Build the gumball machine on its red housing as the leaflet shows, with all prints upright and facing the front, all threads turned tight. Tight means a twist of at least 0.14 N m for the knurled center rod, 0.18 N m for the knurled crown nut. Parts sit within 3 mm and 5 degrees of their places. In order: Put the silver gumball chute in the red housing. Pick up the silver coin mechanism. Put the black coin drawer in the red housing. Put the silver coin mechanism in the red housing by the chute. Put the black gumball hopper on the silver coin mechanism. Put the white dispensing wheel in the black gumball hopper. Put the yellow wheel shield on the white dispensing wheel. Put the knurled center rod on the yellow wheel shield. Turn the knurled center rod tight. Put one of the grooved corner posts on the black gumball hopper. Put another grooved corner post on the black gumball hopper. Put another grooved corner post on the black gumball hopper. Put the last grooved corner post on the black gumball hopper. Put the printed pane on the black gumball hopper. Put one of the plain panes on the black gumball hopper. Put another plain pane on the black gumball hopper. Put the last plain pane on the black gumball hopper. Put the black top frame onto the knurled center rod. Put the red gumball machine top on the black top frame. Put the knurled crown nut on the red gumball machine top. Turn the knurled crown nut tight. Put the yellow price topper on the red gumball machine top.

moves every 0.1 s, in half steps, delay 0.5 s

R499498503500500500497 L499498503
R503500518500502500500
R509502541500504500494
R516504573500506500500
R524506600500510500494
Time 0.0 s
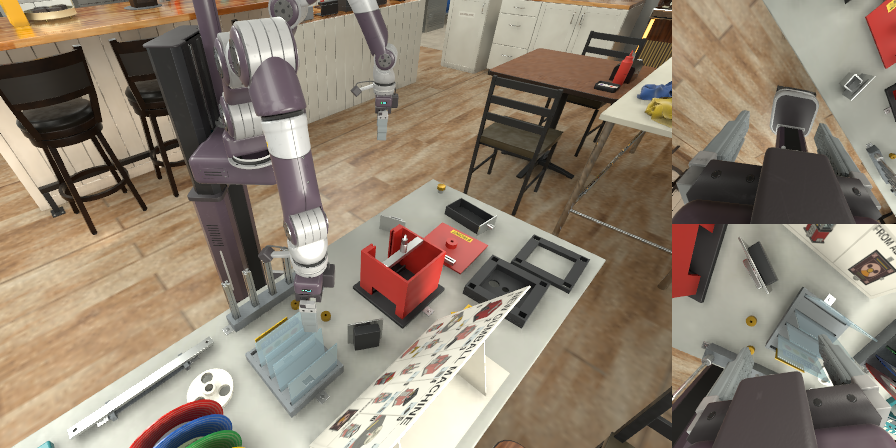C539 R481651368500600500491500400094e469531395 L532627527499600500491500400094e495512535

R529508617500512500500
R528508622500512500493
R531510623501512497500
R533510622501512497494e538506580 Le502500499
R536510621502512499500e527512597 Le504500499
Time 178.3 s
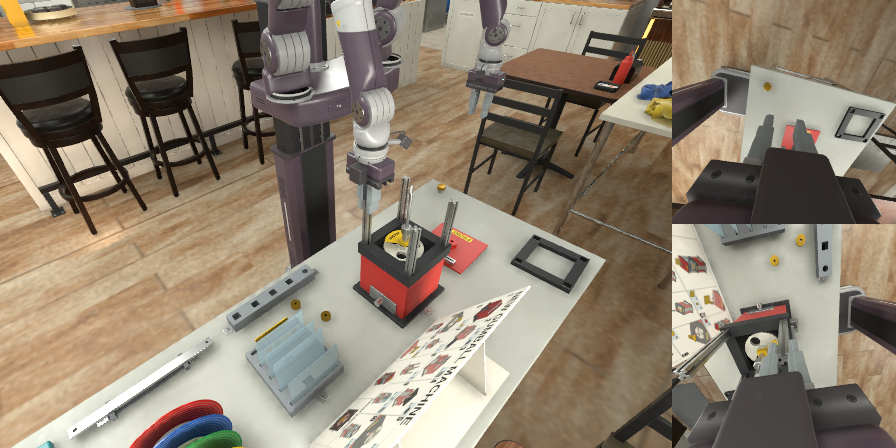C539 R512618411500600500433500574016e493501442 L607612521500600500572500430030e577493534

R496500501499500498521
hold
R498498501
hold
R499494503
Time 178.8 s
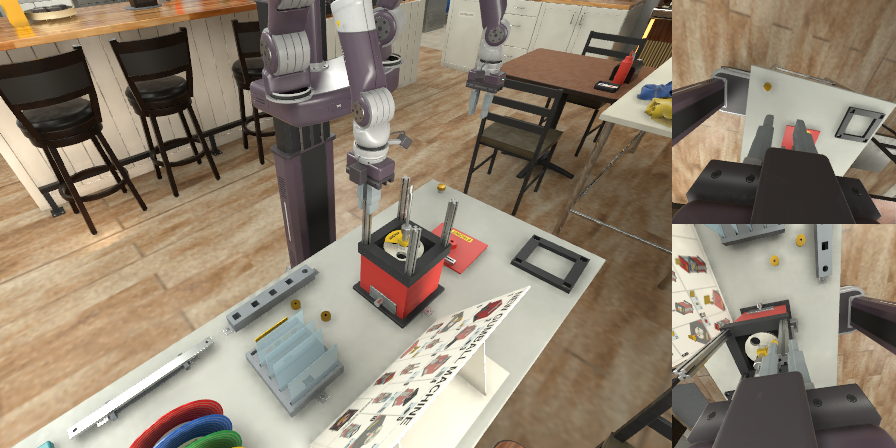C539 R512618411500600500433500574015e493501442 L607612521500600500572500430030e577493534

R499474503
R495454498500500500497
R479448482
R461460463501500502496
R443500444
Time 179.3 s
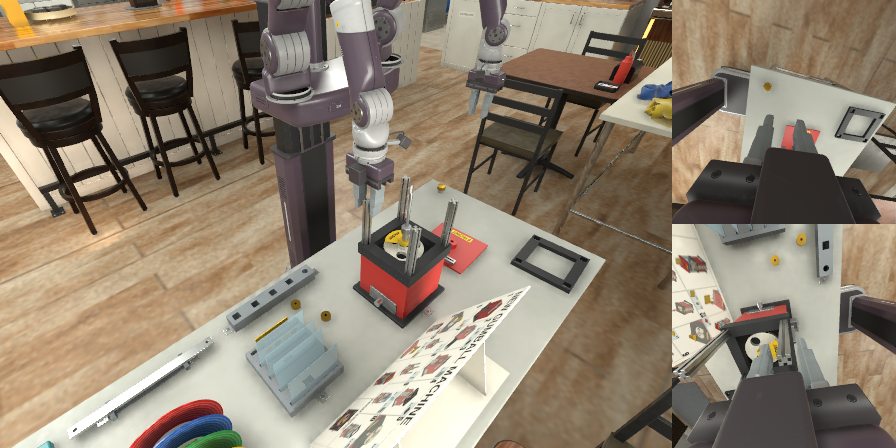C539 R512618411501600500433501574036e493501443 L607612521500600500572500430030e577493534

R429542430503500501497
R423564424503500501500
R420568423503500501497
R421566425
R422566427501500502497
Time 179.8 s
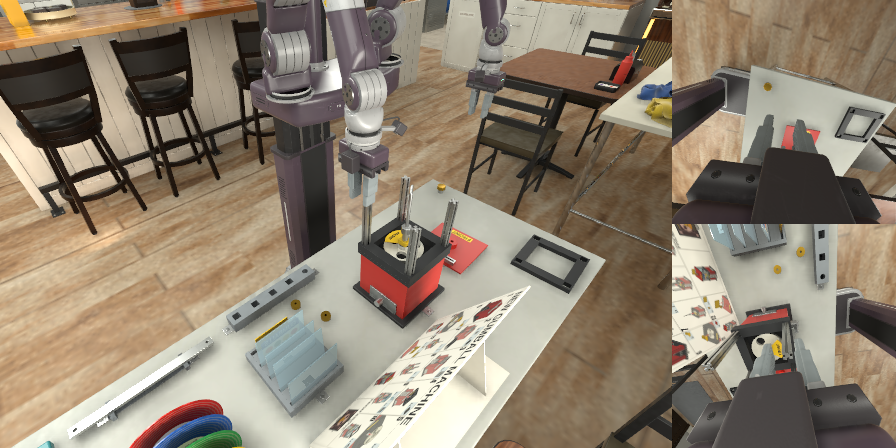C539 R505610404500600500433500574031e487497443 L607612521500600500572500430030e577493534

R424566428
R423566426498500501497
R423566424
R426566427498500501500
R435562441499500503500
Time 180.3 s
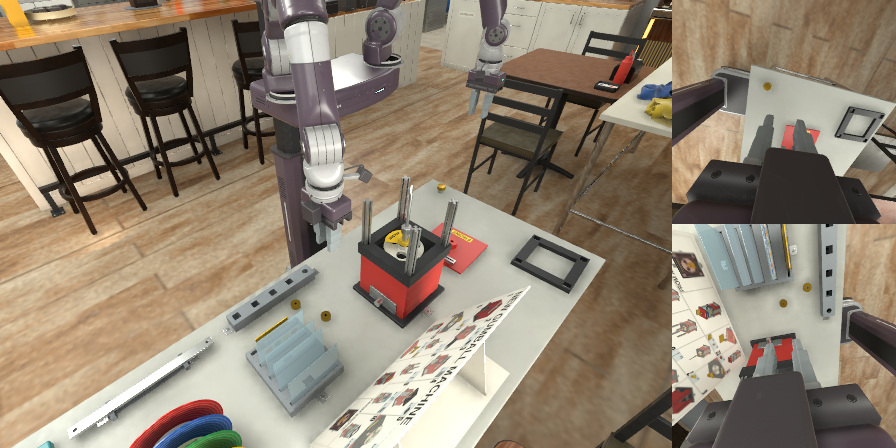C539 R485627384500600503433497574022e477514424 L606612521500600500572500430030e577493534

R449558455
R469552475498500505500
R484544491498500507500
R495526498
hold
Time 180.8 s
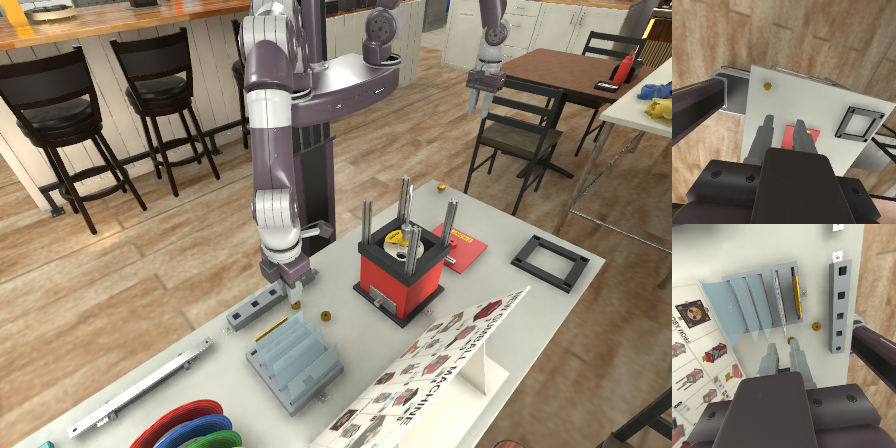C539 R466644366500600505433496575019e466537413 L606612520500600500572500430030e577493534

hold
hold
hold
R501500502
hold
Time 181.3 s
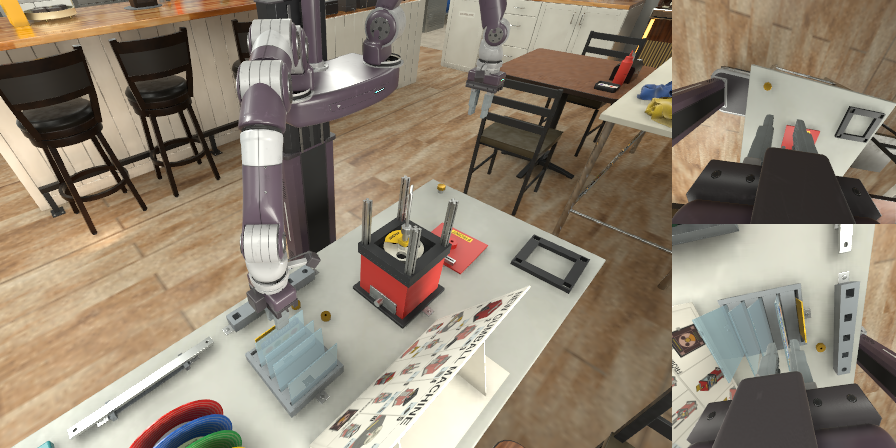C539 R462653362497600505434494575019e465549411 L606612521500600500572500430030e577493534

hold
hold
hold
hold
R501496504
hold
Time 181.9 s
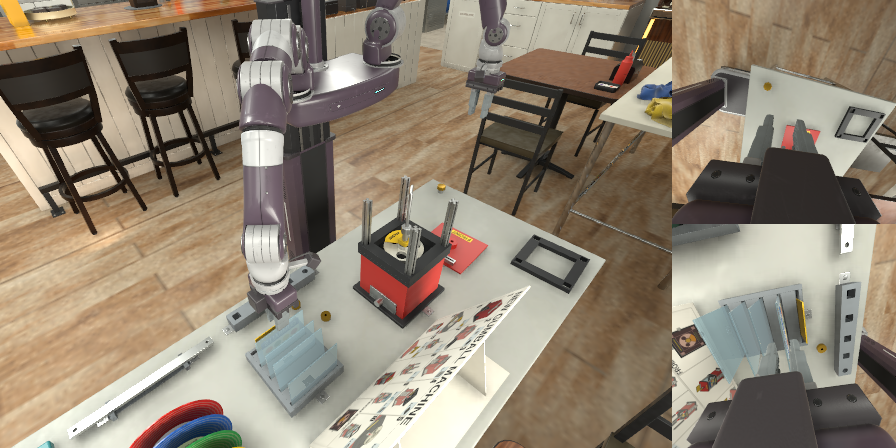C539 R462653362496600504434495575019e465549411 L606612521500600500572500430030e577493534

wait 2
R498514505
R498530505
R498536505
R499530503
R499528503
R500526504
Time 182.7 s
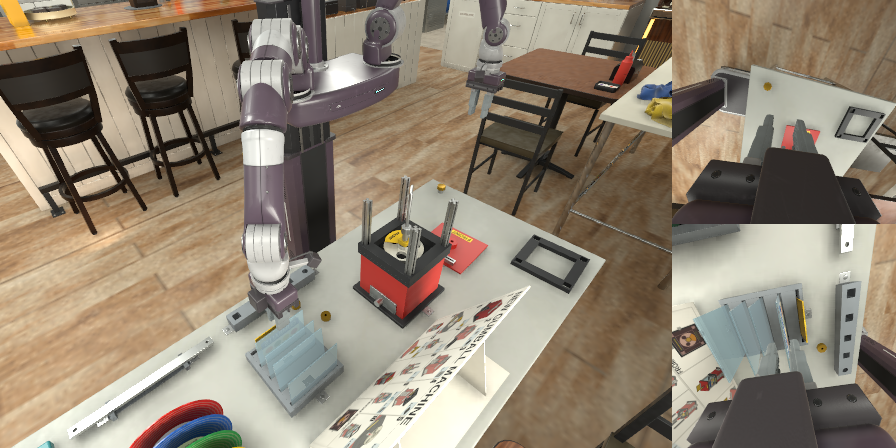C539 R462653362496600504434495575019e465549411 L606612521500600500572500430030e577493534

R500516504
hold
hold
R501496502500500500481
hold
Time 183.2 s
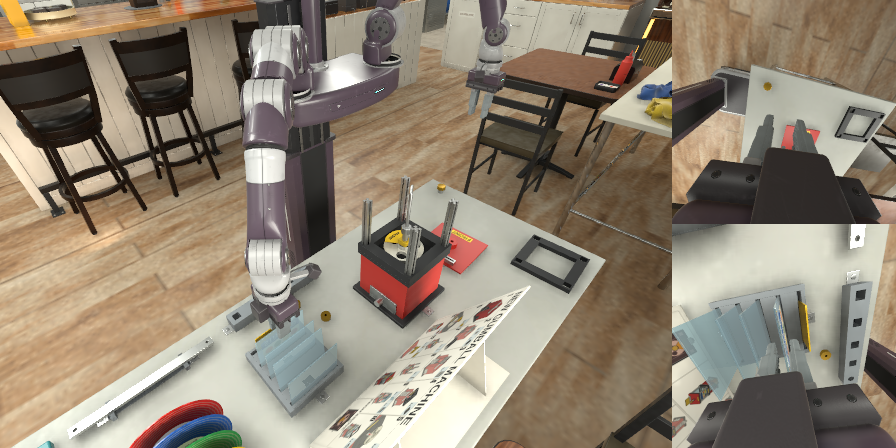C539 R462663363496600504434494575019e465558411 L606612521500600500572500430030e577493534

hold
hold
hold
hold
R501470502499500498500
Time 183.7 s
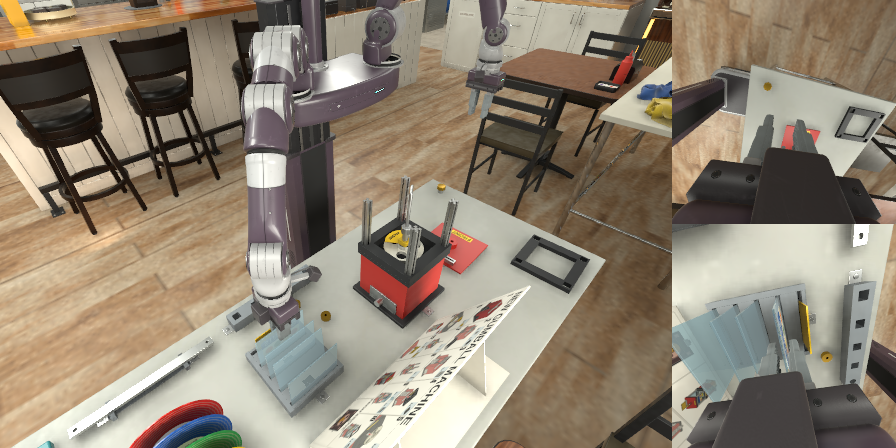C539 R462664363496600504434494575002e465559411 L606612521500600500572500430030e577493534

R503440501
R504412500500500496500
R510400505500500494500
R529396515
R553402527
R576408538
R590414546
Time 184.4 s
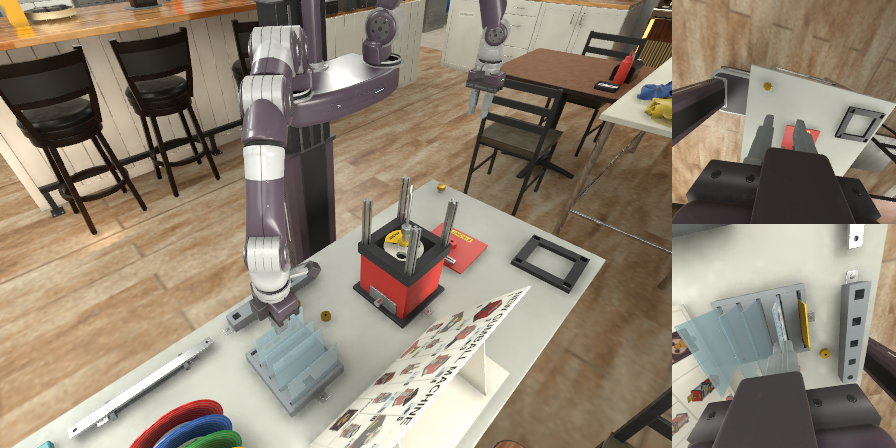C539 R462656362497600504433495575002e464549411 L606612520500600500572500430030e577493534

R595416550500500500500
R595416550
R592416553
R590418554500500500500
R586416560
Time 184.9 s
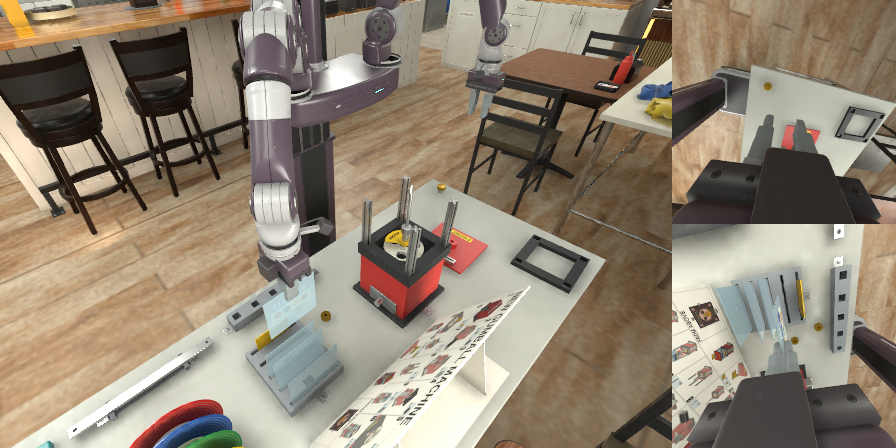C539 R474632368499600503433497575002e473524417 L606612521500600500572500430030e577493534

R582416566
R574414573
R566416580499500498500
R557416590
R548418595
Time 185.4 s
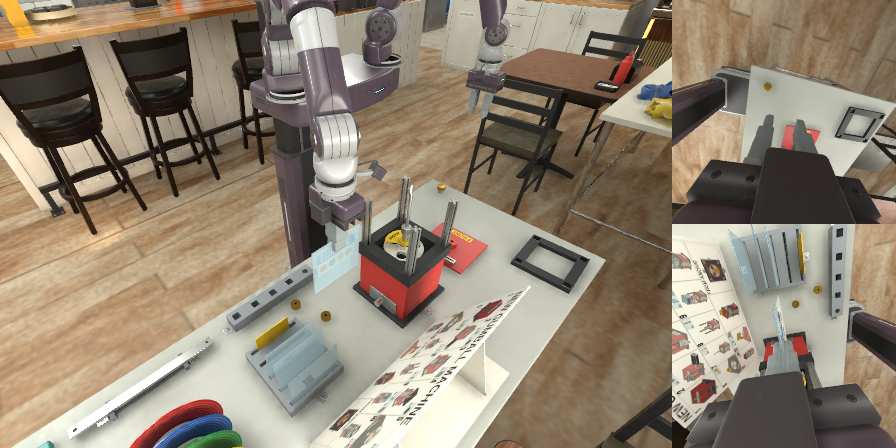C539 R498611380499600501433498575002e485506431 L606612521500600500572500430030e577493534

R539420599502500499500
R534426598
R528452588
R521486567502500499500
R510518539
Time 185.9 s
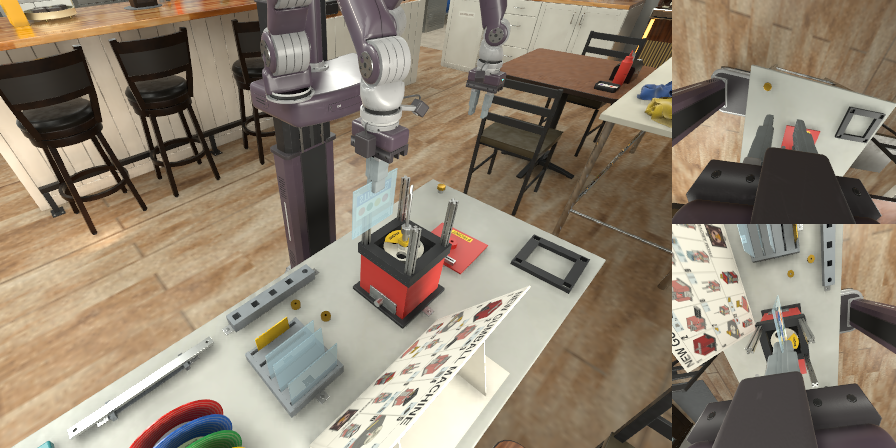C539 R515592398499600500433500575002e488492447 L607612521500600500572500430030e577493534

R504534516e512500493 Le498500501
R500526504
hold
R497500503
hold
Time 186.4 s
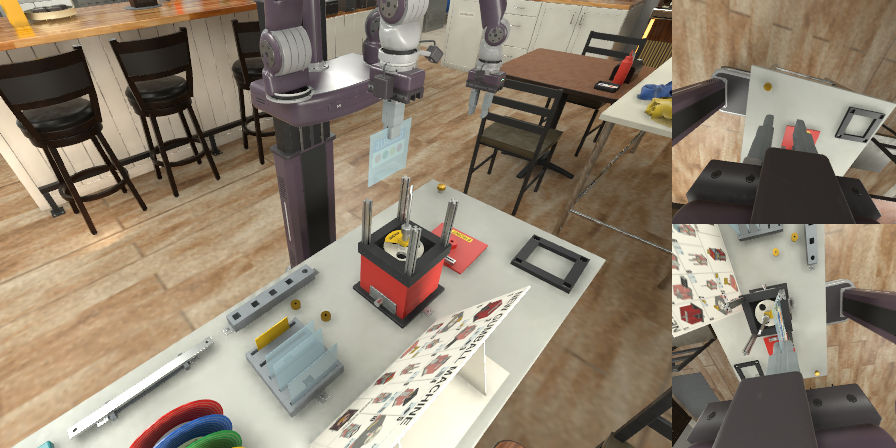C539 R524578421500600500433500575002e487483464 L607612521500600500572500430030e577493534

hold
hold
hold
hold
hold
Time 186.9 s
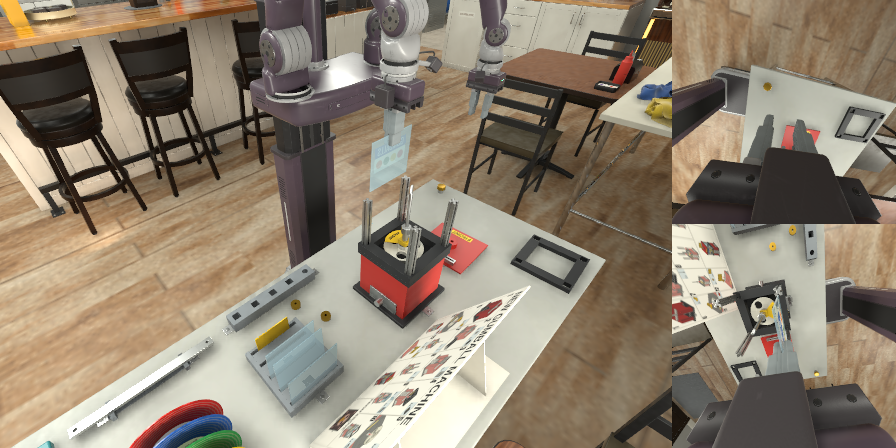C539 R524583422500600500433500575002e488483463 L607612521500600500572500430030e576493534

R496498501
R496500500
hold
hold
hold
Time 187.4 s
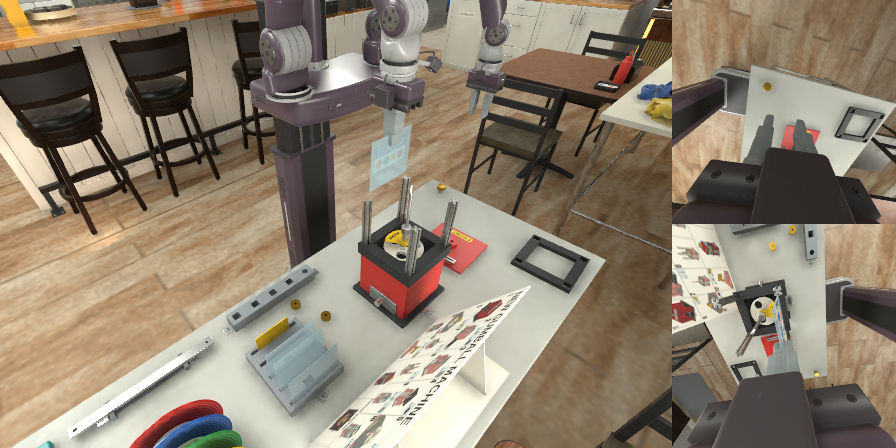C539 R524583422500600500433500575002e488483463 L607612521500600500572500430030e576493534

R497508503
R497518503
R497522503499500498500
R498520501
R496518501
R498514501
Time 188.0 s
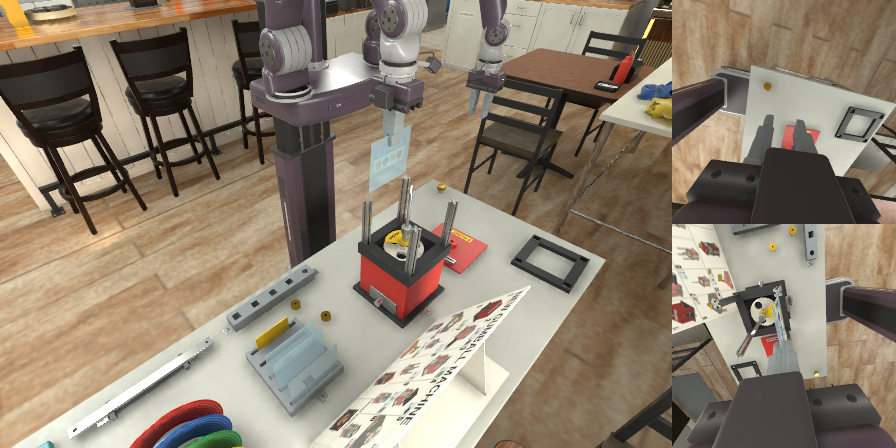C539 R524583422500600500433500575002e488483463 L607612521500600500572500430030e576493534

R498508501
hold
hold
hold
R498520501
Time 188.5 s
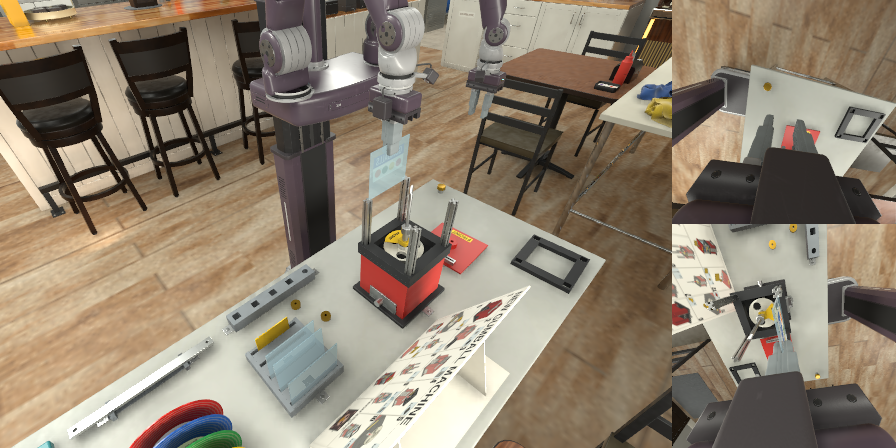C539 R524589422500600500433500575002e490485461 L607612521500600500572500430030e576493534

R498544501
R498558501
R498558501
R497558503
R497558503
R497560503
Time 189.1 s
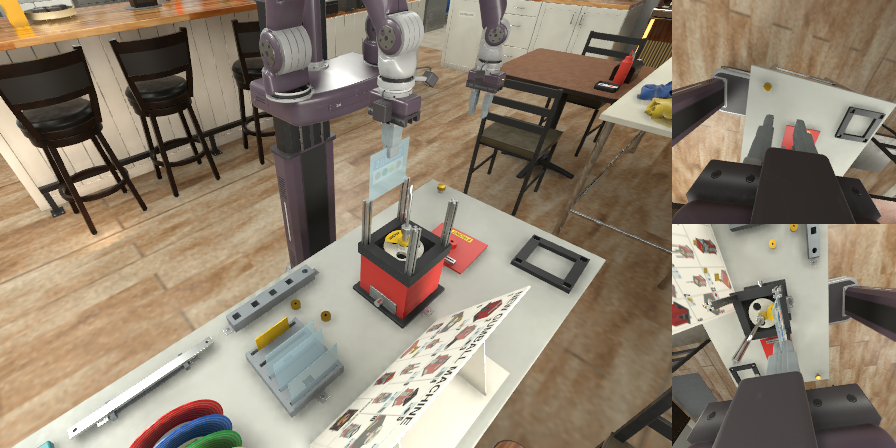C539 R524593422500600500433500575002e492487458 L606612521500600500572500430030e576493534

R498558501
R498548501
R498536501
R499526503
R499520503
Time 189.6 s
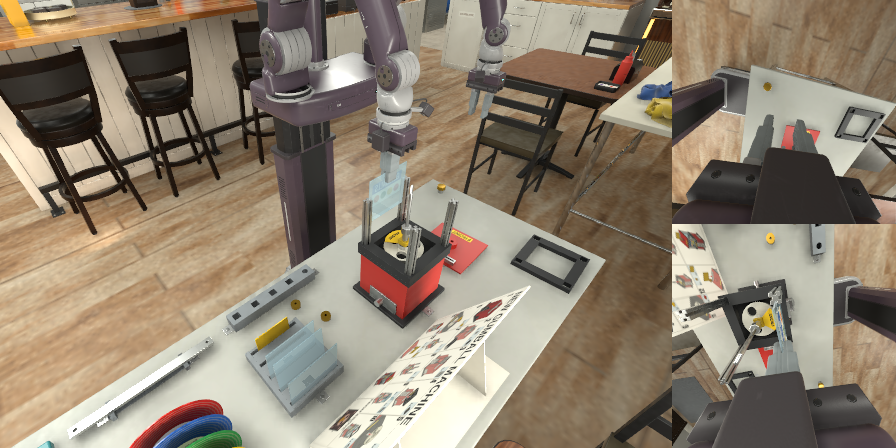C539 R524607422500600500433500575002e497494453 L607612521500600500572500430030e576493534

hold
R496502501
hold
hold
R498502501501500502515
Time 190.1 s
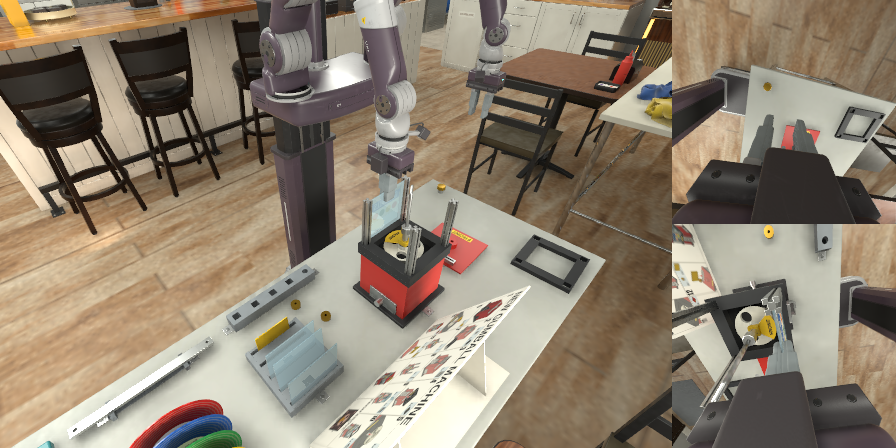C539 R524619422500600500433500575002e501501448 L607612521500600500572500430030e576493534

hold
R498500501500500500500
hold
R496492501
R496470501
